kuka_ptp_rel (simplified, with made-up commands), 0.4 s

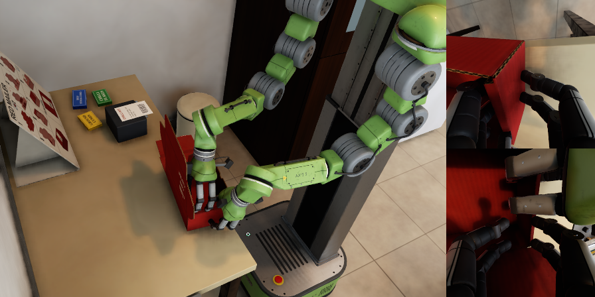R joints -24 5 40 62 47 -111 -22, 547 68 89, 18 29 -94, 8 95 31, 29, tips 18 -23 146, 18 23 149, -18 22 147, -18 -22 146. L joints -3 -23 57 65 50 -103 -63, 501 102 30, 22 -31 -92, 18 94 -28, 4, tips 18 6 142, 18 -15 143, -18 -15 143, -18 5 143. Torso joints 779. Base. Camera 937 717 1062, -41 -59 -70, -87 47 11

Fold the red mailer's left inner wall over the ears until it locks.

R: PTP_REL {A1 -0.01, A2 0.07, A3 0.01, A4 -0.05, A5 0.00, A6 -0.02, A7 0.02}
R: GRIP(13.1)
R: SET_index({index_x 0.0, index_y -0.4, index_z -2.0})
L: PTP_REL {A1 -0.41, A2 -0.21, A3 0.22, A4 0.17, A5 -0.07, A6 -0.06, A7 0.47}
L: GRIP(0.0)
L: SET_index({index_x 0.0, index_y -1.8, index_z 1.1})
L: SET_middle({middle_x 0.0, middle_y -2.7, middle_z 1.8})
L: SET_ring({ring_x 0.0, ring_y 2.3, ring_z 1.4})
